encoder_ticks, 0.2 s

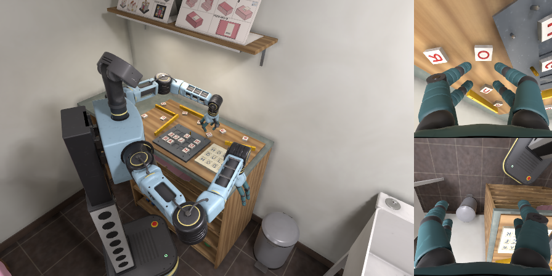R joints 101 83 -93 120 -85 96 97, 392 -344 163, 0 0 -100, -50 86 0, 112, tips 19 -66 131, 19 66 131, -19 66 131, -19 -66 131. L joints 92 26 -104 73 -97 90 -138, 563 199 70, 2 29 -96, -100 8 1, 37, tips 18 26 131, 19 -27 131, -19 -26 131, -19 26 131. Torso joints 711. Base. Camera -15 -844 967, 37 68 -64, 90 -44 5
3194,2988,992,3411,1083,3141,3154,112,19,-66,131,19,66,131,-19,66,131,-19,-66,131,3095,2343,866,2874,948,3067,482,37,18,26,131,19,-27,131,-19,-26,131,-19,26,131,711,0,0,2048

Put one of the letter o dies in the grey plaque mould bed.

3194,2988,992,3411,1083,3141,3154,112,19,-66,131,19,66,131,-19,66,131,-19,-66,131,3072,2336,855,2868,932,3041,493,39,18,28,131,19,-28,131,-19,-28,131,-19,28,131,711,0,0,2048
